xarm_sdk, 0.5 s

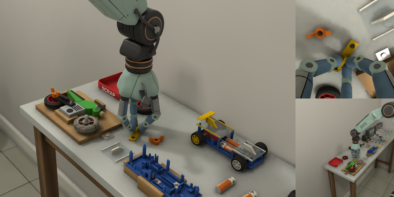R 499 90 799, 1 0 -100, -60 80 0, 5, tips 0 -13 146, 8 5 144, -5 7 146. Base. Camera 46 -570 1325, 51 70 -49, 82 -57 5
arm.set_servo_cartesian([498.8, 90.5, 798.7, 180.0, 0.4, -143.2])
arm.set_gripper_position(30)
arm.move_thumb(0.0, -13.4, 145.9)
arm.move_index(8.1, 5.3, 144.3)
arm.move_middle(-4.5, 7.2, 146.2)
base.move(0.0, 0.0, 0.0)

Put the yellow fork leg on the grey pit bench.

arm.set_servo_cartesian([498.9, 90.5, 798.5, 180.0, 0.4, -143.2])
arm.set_gripper_position(140)
arm.move_thumb(0.0, -19.5, 146.9)
arm.move_index(16.5, 9.9, 146.2)
arm.move_middle(-17.1, 10.7, 147.0)
base.move(-0.1, 0.0, 0.0)
